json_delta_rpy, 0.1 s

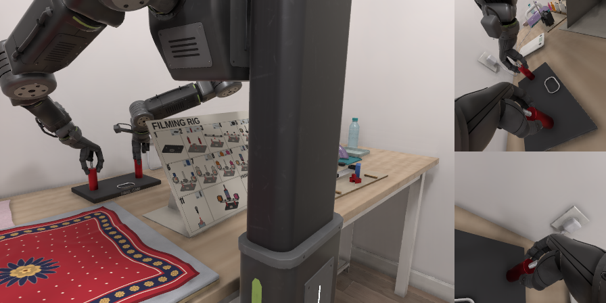R 596 -108 83, 0 1 -100, 89 -46 0, 22, tips 10 20 105, 20 55 106, 5 55 105, -8 35 48, -18 34 43. L 587 63 84, 0 2 -100, -21 98 2, 22, tips 14 -23 105, 20 -56 105, 5 -58 106, -8 -35 47, -18 -34 43. Base. Camera -361 460 356, 66 -72 -22, -74 -67 1

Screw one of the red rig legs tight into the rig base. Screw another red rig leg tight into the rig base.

{"right": {"position": {"x": -0.1, "y": 0.2, "z": -0.5}, "rotation": {"roll": 0.2, "pitch": -0.1, "yaw": 8.0}, "grip": 0.31, "thumb": {"thumb_x": 0.1, "thumb_y": -1.1, "thumb_z": 0.1}, "index": {"index_x": 0.1, "index_y": 1.0, "index_z": 0.0}, "middle": {"middle_x": 0.0, "middle_y": 0.9, "middle_z": 0.2}}, "left": {"position": {"x": 0.1, "y": 0.5, "z": -0.1}, "rotation": {"roll": 0.2, "pitch": 0.1, "yaw": 8.2}, "grip": 0.30, "thumb": {"thumb_x": 0.0, "thumb_y": 1.2, "thumb_z": 0.1}, "index": {"index_x": 0.5, "index_y": -1.0, "index_z": 0.2}, "middle": {"middle_x": 0.0, "middle_y": -1.0, "middle_z": 0.2}}}
